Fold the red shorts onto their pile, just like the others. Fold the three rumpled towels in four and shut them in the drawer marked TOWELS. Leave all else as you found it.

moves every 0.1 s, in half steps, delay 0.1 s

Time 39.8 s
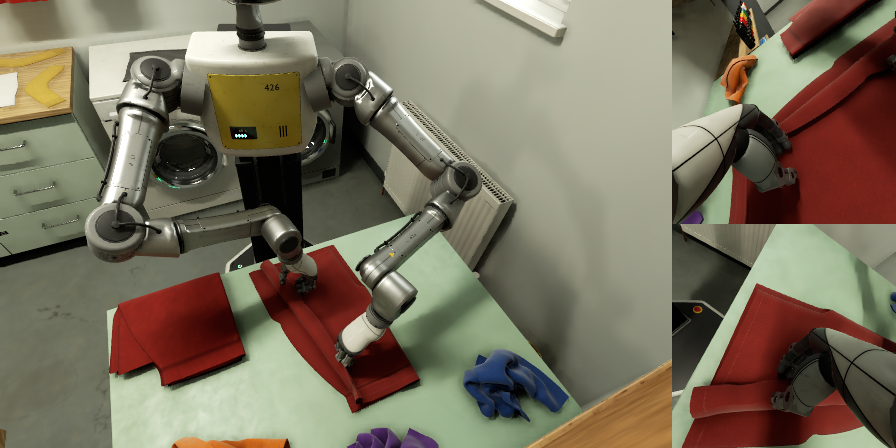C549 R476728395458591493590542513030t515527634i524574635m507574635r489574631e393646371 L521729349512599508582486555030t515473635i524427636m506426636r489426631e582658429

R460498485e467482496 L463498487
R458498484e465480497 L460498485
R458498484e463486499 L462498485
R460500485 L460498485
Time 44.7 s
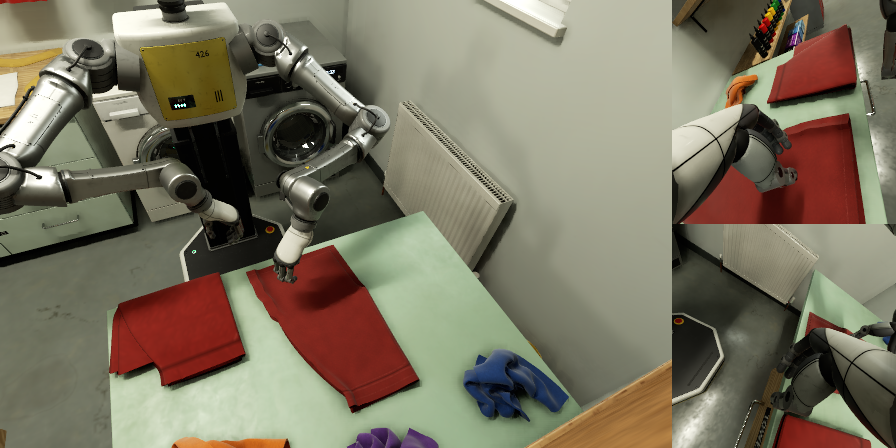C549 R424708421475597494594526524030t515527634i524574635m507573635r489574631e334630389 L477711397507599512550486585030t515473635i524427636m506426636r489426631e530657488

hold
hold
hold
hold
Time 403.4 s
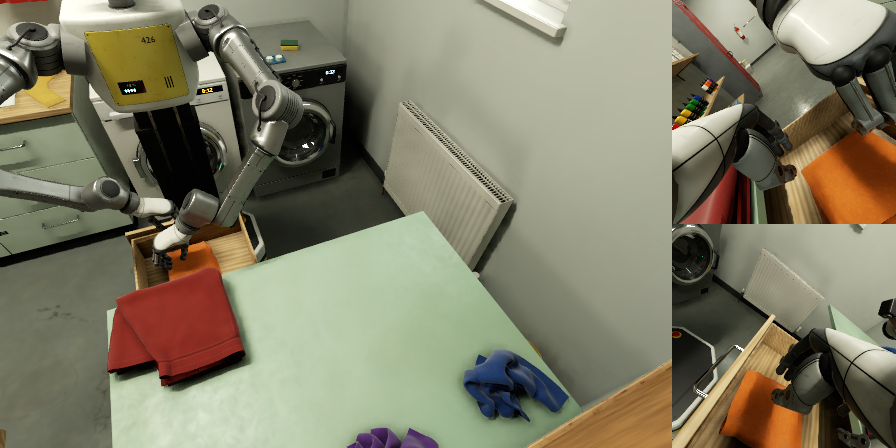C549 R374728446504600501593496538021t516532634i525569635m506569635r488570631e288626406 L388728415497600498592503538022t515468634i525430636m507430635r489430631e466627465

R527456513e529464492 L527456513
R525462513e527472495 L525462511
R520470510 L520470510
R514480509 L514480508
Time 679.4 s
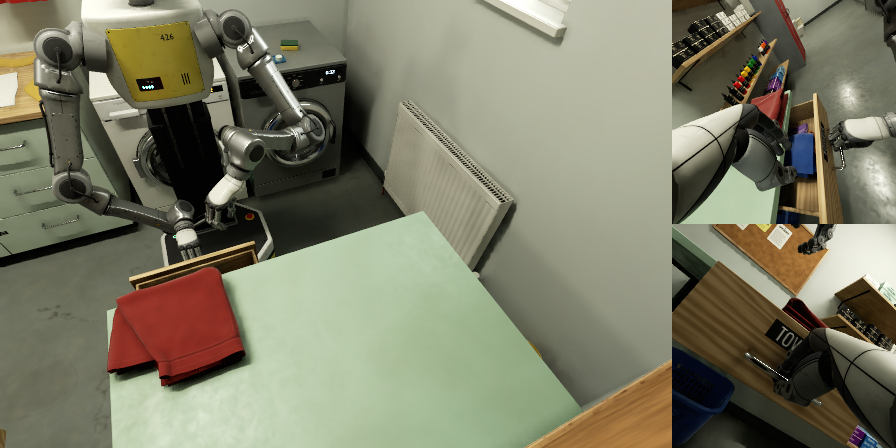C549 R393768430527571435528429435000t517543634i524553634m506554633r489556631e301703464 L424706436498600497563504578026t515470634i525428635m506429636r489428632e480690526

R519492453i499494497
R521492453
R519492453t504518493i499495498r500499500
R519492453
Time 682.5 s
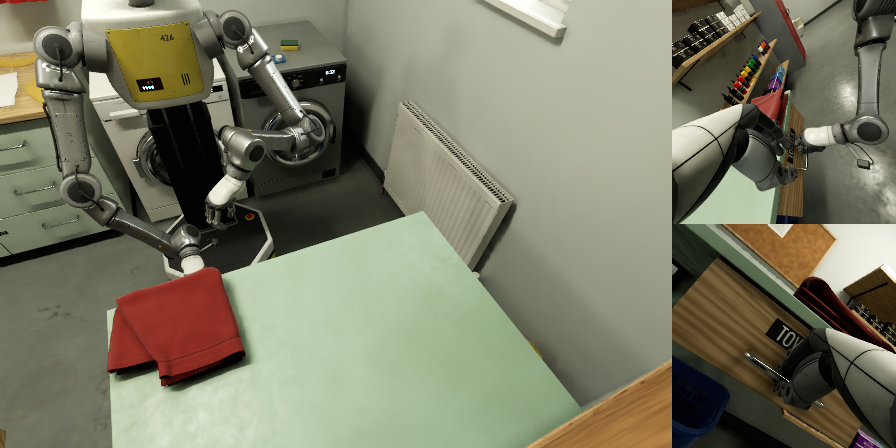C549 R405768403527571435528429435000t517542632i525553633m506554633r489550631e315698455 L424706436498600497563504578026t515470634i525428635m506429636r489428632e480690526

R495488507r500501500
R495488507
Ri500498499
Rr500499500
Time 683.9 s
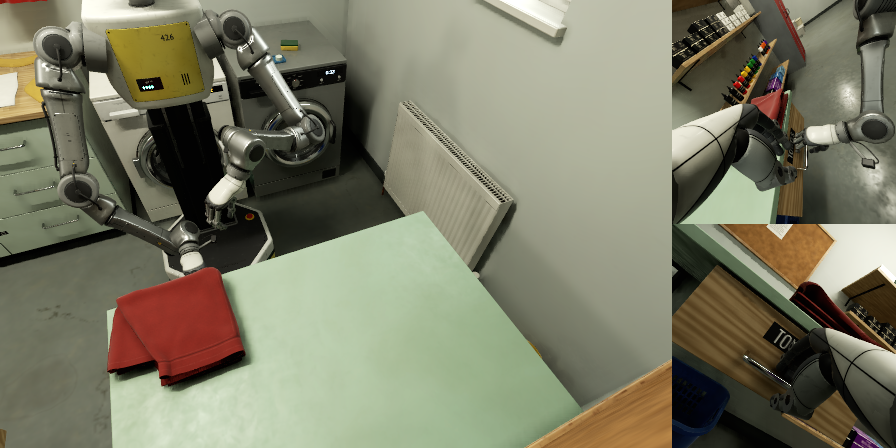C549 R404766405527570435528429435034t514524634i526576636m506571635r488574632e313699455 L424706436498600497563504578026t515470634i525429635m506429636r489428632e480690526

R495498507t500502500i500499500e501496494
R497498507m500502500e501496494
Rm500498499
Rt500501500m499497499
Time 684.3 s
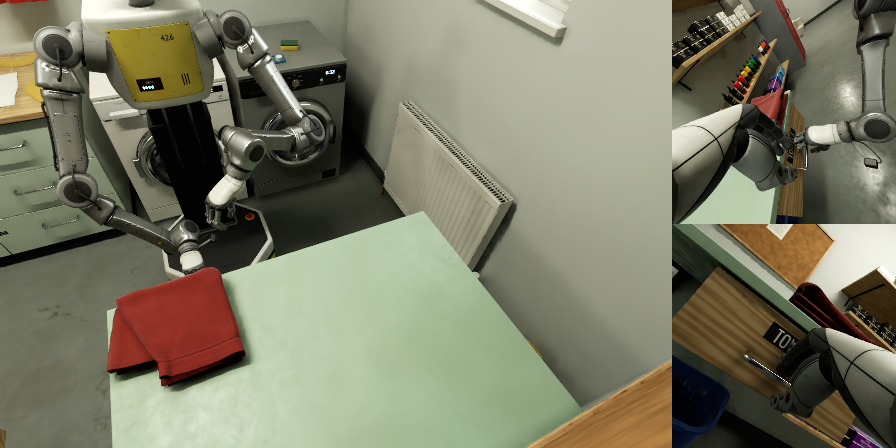C549 R404766406528571435528429435034t515526634i526575636m507577636r489574631e312698455 L424706436498600497563504578026t515470634i525429635m506429636r489428632e480690526

Rt500501500i499499500
hold
R498496502
R494488511
R492480520
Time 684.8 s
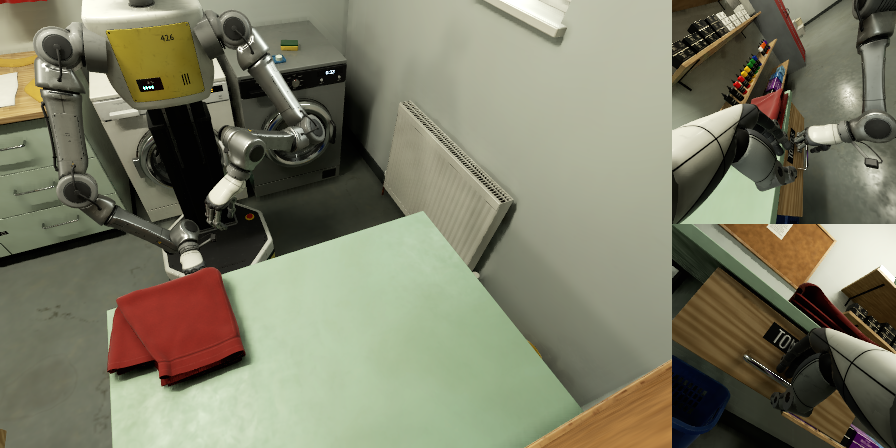C549 R404766407527571435528429435031t515527634i525574636m506574635r489574631e312698455 L424706436498600497563504578026t515470634i525429635m506429636r489428632e480690526

R488474523
R490474524
R488476523
R490476522
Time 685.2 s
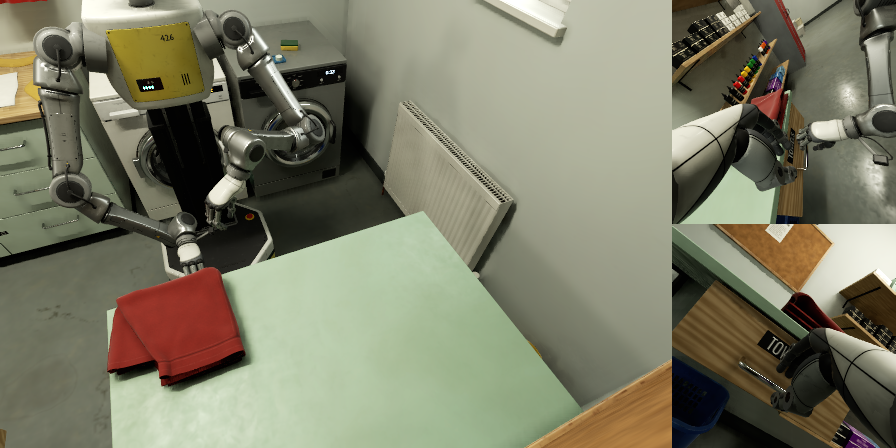C549 R402761412527571435528429435031t515527634i525574636m506574635r489574631e307698455 L424706436498600497563504578026t515470634i525429635m506429636r489428632e480690526

R494484513
hold
hold
R491488506502500500500t500498500i500502499m500502500r500502500 L503498504498496500500t500501500i500499500m500498500r500498500
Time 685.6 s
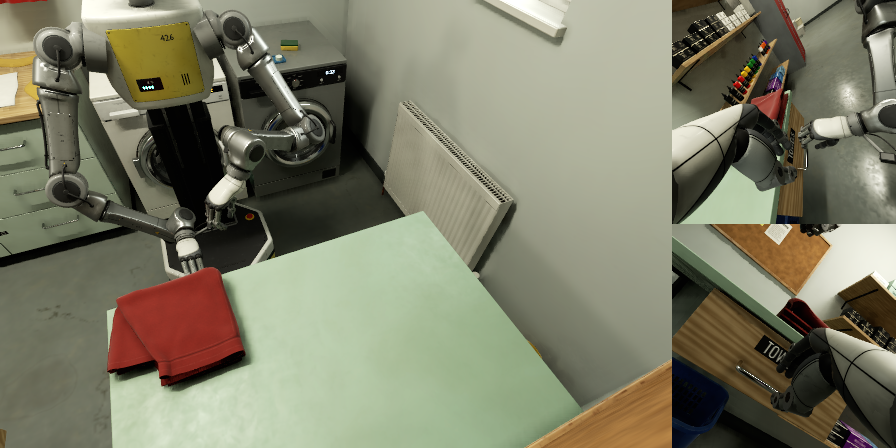C549 R401759414527571435528429435031t515527634i525574636m506574635r489574631e305698455 L424706436498600497563504578026t515470634i525429635m506429636r489428632e480690526

R482478510504498501500t499495500i500505499m500505500r500506500 L508496509498492500500t499505500i500495500m500495500r500495500
R472468516507498503500t499492500i500509500m500508500r500509500 L513492512496490501500t499508500i500492500m500492500r500492500
R465462517507498505500t498490500i500511500m500510500r500510500e454478483 L517490515496486501500t498510500i500490500m500490500r500490499
R459456518509496504500t498489500i500511500m500511500r500511500 L520492517494484503500t498511500i500489500m500489500r500489499
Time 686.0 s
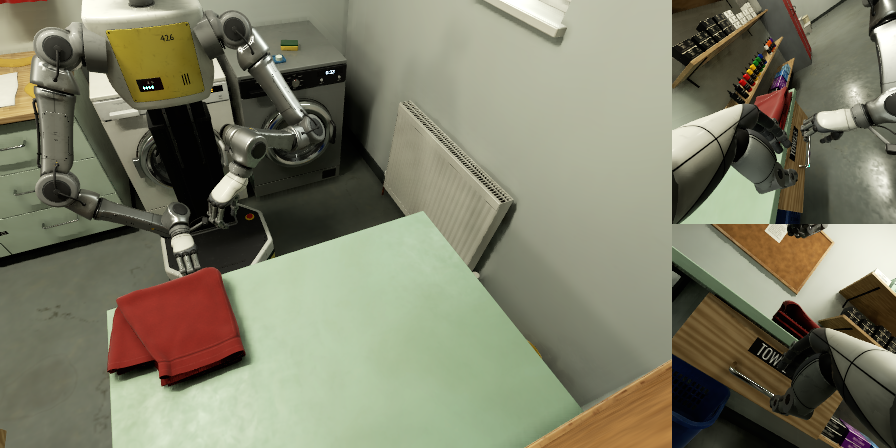C549 R397754416527574438530432433043t514522634i525581635m506580635r489581632e299696454 L426705437497600495558506581037t514476634i525423635m506423636r489422632e480691528

R459452518509496504500t498488500i500511500m500511500r500511500 L520490519494482503500t498511500i500489500m500489500r500489500
R458450516511496504500t498489500i500511500m500511500r500511500 L522490518494482503500t498511500i500489500m500489500r500489500
R458448512511498504500t498489499i500511500m500511500r500511500 L522490518494482503500t498511500i500489500m500489500r500489500e490516533
R459448508509498504500t498489499i500511500m500511500r500511500e451462481 L522494518494482503500t498511500i500489500m500489500r500489500
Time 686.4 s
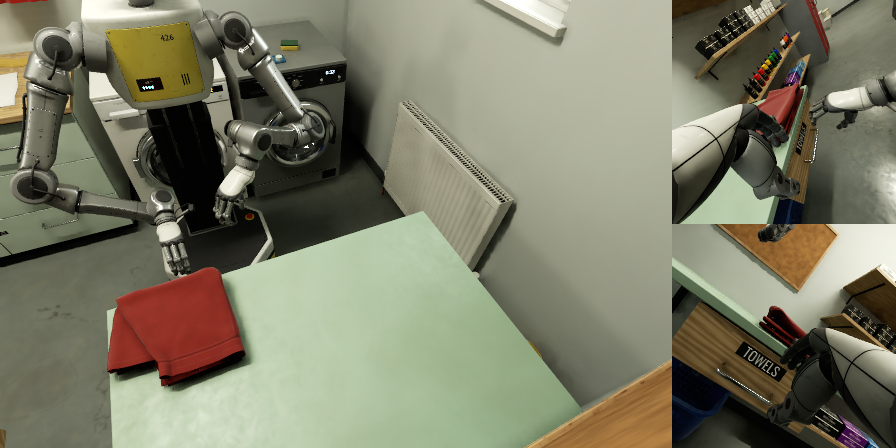C549 R388745420526579445534439428070t512508634i525595635m506594635r489595632e287691451 L430703440495599491547510588064t512489634i525409636m506409636r489408631e480694535

R462448505509496504500t498489500i500511500m500511500r500511500e455460478 L522492518494482501500t498512500i500489500m500489500r500489500
R464446501509496504500t498489500i500507501m500511500r500511500e455458478 L522492518496482501500t498511499i500489500m500489500r500489500
R463446499509496506500t499491499i500506500m500510500r500509500e456458482 L522492520496484501500t498511499i500490500m500489500r500490500
R465444497509496506500i500505499e458452482 L522492520494484501500t499508498i500491499m500491499r500491500
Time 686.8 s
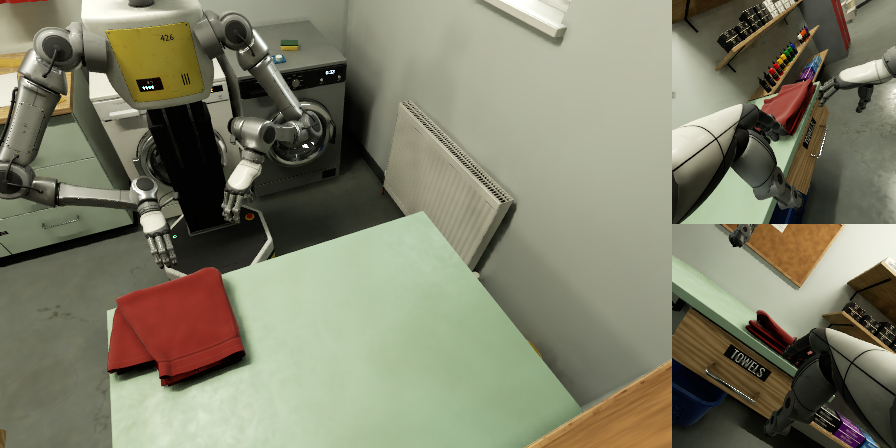C549 R380734421525584451537445425098t509494634i525608636m506608635r488609632e277683447 L435702443495599487535514593093t510503634i525394636m506395636r489394631e478697543

R465444497509496504500e460450481 L520492520494484501500t499505499
R464444495509496504500i500503499e460448481 L520494520494484501500
R464446495509498506500e462446483 L520494520494484499500m500499500
R464444495509498506500e464442483 L520494520496484499500
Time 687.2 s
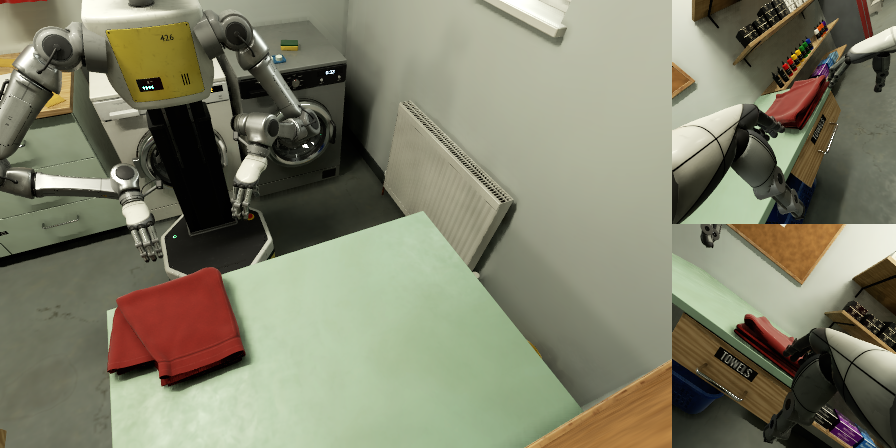C549 R373724420523587457541451423104t509490633i525612635m506613635r488613632e268672443 L439700447495598482525518595104t509510633i525388635m506388635r489387631e476699550

R466442494509496504500e462438485 L522494520496484501500
R466442492509496504500e461434487 L522492520494484501500
R466442490509496506500e463430489 L521492522494486501500
R467444490507496507500e466432490 L519494523496486499500
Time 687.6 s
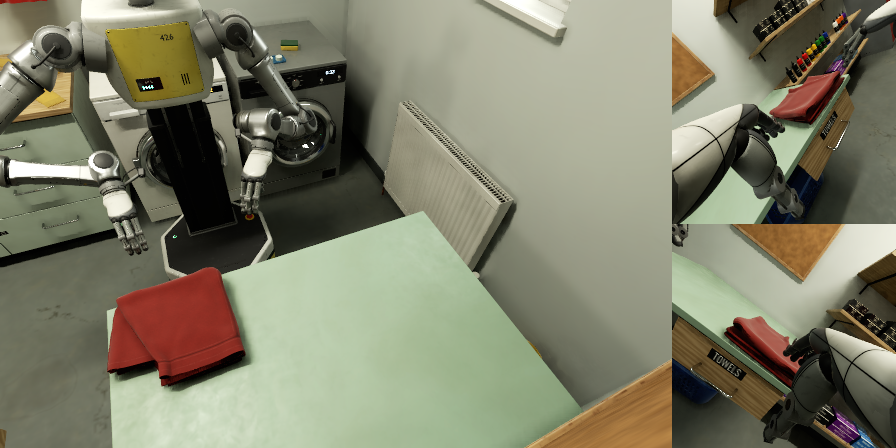C549 R365711418520591465545459421104t509490633i525612635m506613635r488613632e260659440 L444699451497597478513523597104t509510633i525388635m506387635r489387631e473701556

R472448491507496505500e470436494 L518496519496486499500
R476458492507498503500e476442494 L515496515496488501500
R482468493505498503500e483456497 L510496510496492501500
L505498507
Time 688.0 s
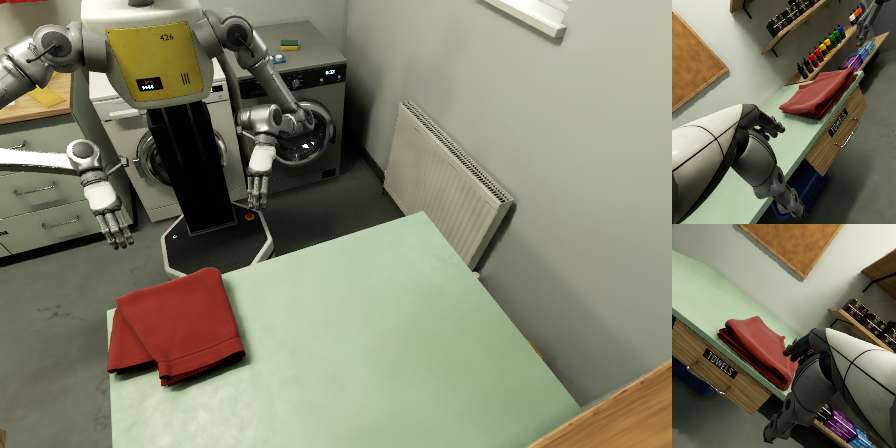C549 R359702416518594470548465420104t509490633i525612635m506613635r488613632e253646439 L448698454499597475504525597104t509510633i525388635m506387635r489387631e470702562

R498492500
R500498502
hold
hold
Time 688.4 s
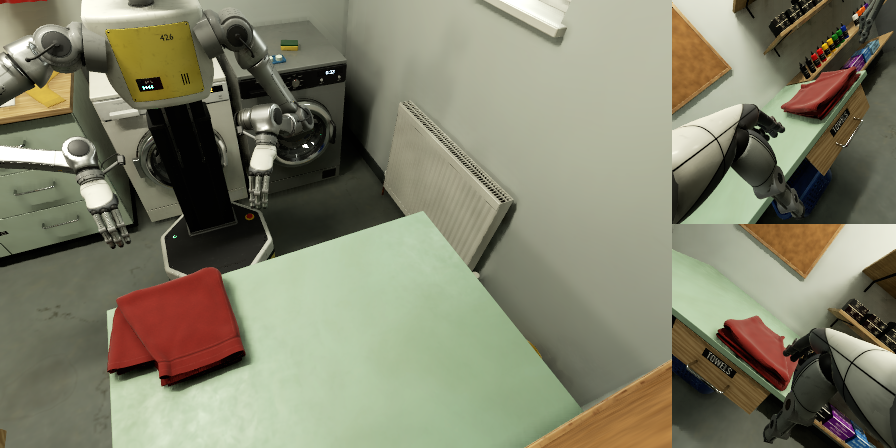C549 R358701416517594471549466420104t509490633i525612635m506613635r488613632e252643439 L448698454499597474503526597104t509510633i525388635m506387635r489387631e470702563

hold
hold
hold
hold
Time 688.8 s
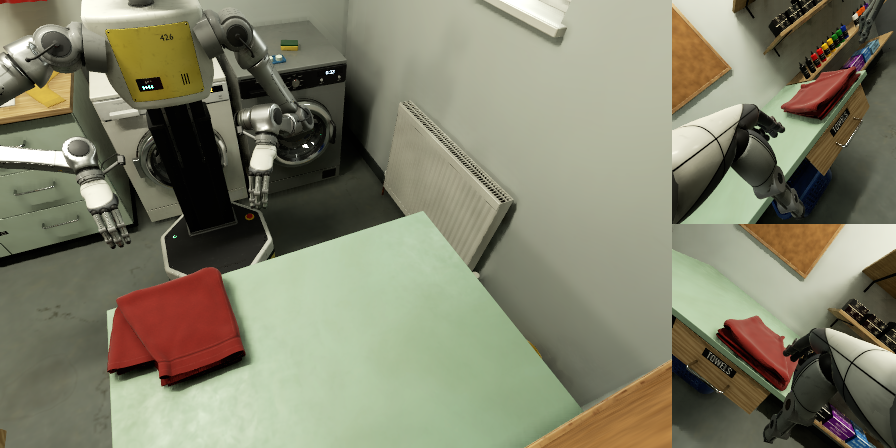C549 R358701416517594470549466420104t509490633i525612635m506613635r488613632e252643439 L448698454499597474503526597104t509510633i525388635m506387635r489387631e470702563

hold
hold
hold
hold
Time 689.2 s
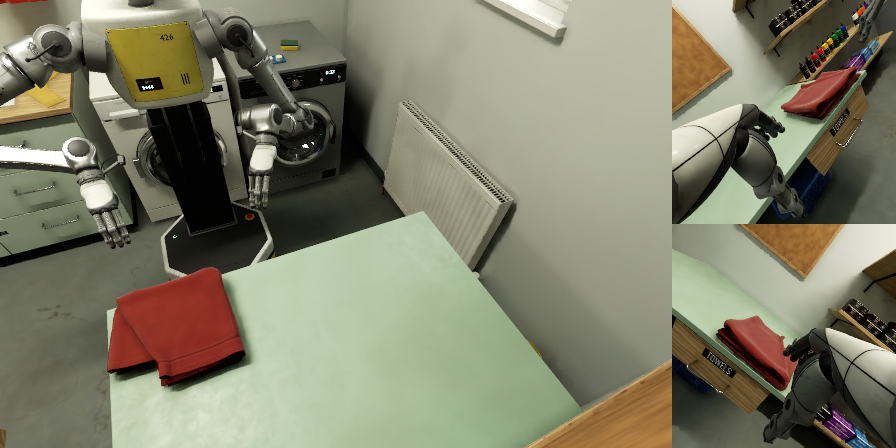C549 R358701416517594470549466420104t509490633i525612635m506613635r488613632e252643439 L448698454499597474503526597104t509510633i525388635m506387635r489387631e470702563

done
